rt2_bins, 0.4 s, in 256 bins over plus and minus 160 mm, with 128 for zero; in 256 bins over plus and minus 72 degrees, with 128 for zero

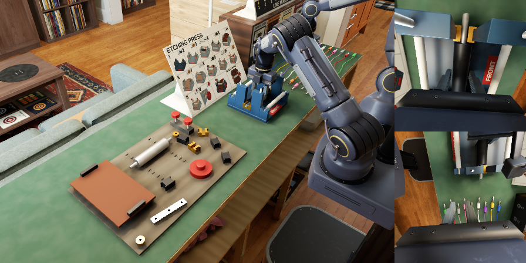R 421 -208 177, 0 0 -100, 100 3 0, 22. L 500 -47 52, 0 0 -100, -100 -1 0, 41. Base. Camera -17 993 773, 49 -60 -64, -77 -64 1

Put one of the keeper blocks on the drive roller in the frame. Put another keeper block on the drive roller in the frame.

0 133 139 128 128 128 104 163 128 130 187 128 128 129 159 128 128 128
